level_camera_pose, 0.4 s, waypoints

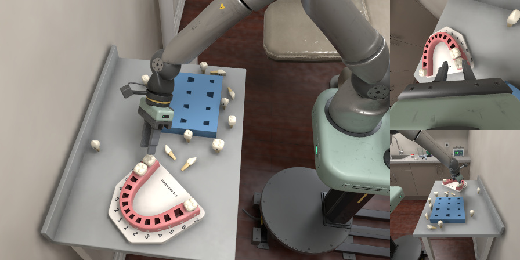R -126 793 500, -24 78 -58, -51 41 76, 34. Base. Camera 904, 0 82 57, 100 0 0
R469698375476578442449541576034 B500500500

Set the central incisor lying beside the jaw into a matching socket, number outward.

R471702380493586450496550586034
